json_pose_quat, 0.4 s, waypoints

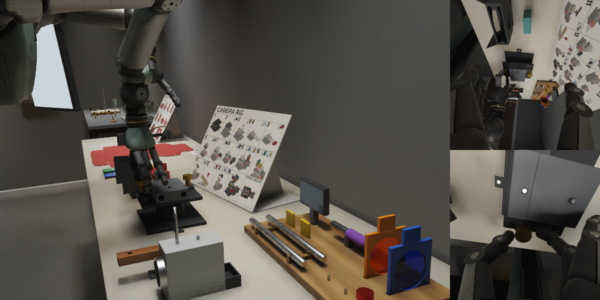R 355 116 101, -1 -1 -100, 27 -96 1, 34, tips 0 -27 145, 23 97 134, 0 25 147, -23 99 132. L 452 354 279, -1 -48 -88, 100 0 -1, 126, tips 0 76 145, 23 -74 147, 0 -74 147, -23 -74 147. Base. Camera 207 -990 406, 33 92 -21, 94 -35 -5
{"right": {"position": [0.355, 0.116, 0.101], "rotation": [0.006, 0.991, 0.134, -0.007], "gripper": 0.034, "thumb": [0.000, -0.027, 0.145], "index": [0.023, 0.097, 0.134], "middle": [0.000, 0.025, 0.147], "ring": [-0.023, 0.099, 0.132]}, "left": {"position": [0.452, 0.354, 0.279], "rotation": [0.172, 0.685, 0.686, -0.177], "gripper": 0.126, "thumb": [0.000, 0.076, 0.145], "index": [0.023, -0.074, 0.147], "middle": [0.000, -0.074, 0.147], "ring": [-0.023, -0.074, 0.147]}, "base": [0.000, 0.000, 0.000]}

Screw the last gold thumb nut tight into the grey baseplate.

{"right": {"position": [0.355, 0.117, 0.100], "rotation": [0.008, 0.990, 0.141, -0.008], "gripper": 0.030, "thumb": [0.000, -0.024, 0.145], "index": [0.023, 0.102, 0.129], "middle": [0.000, 0.022, 0.147], "ring": [-0.023, 0.103, 0.129]}, "left": {"rotation": [0.171, 0.685, 0.686, -0.176]}}
